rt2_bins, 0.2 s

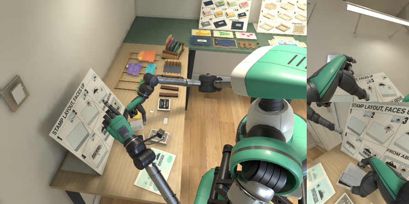R 592 61 99, -36 40 -85, 85 51 -12, 56, tips 14 12 124, 24 82 125, 6 83 125, -10 43 56, -22 42 51. L 630 171 273, 79 -56 -25, -38 -11 -92, 72, tips 15 12 123, 16 -106 123, 6 -43 74, -10 -40 66, -21 -39 60. Base. Camera 262 630 878, 28 -66 -70, -92 -39 0

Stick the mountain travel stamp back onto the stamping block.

0 130 123 132 148 149 124 146 128 128 128 128 128 128 128 128 128 128 128 128 128 128 128 122 121 118 128 128 128 66 128 128 128 128 128 128 128 128 128 128 128 128 128 128 128 128 128 128
